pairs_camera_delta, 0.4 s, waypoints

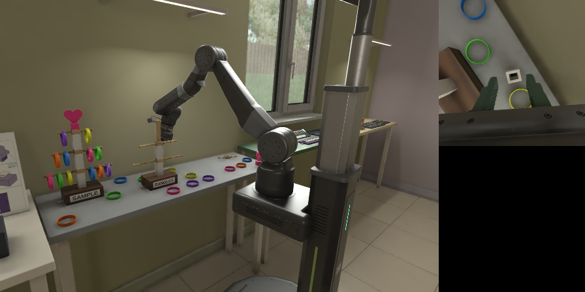R -316 28 1361, -35 91 20, -21 -28 94, 43. Base. Camera 522, 3 -96 -27

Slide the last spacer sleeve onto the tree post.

position x=+3 y=+15 z=+9 rotation rx=-0.8 ry=-7.0 rz=-2.0
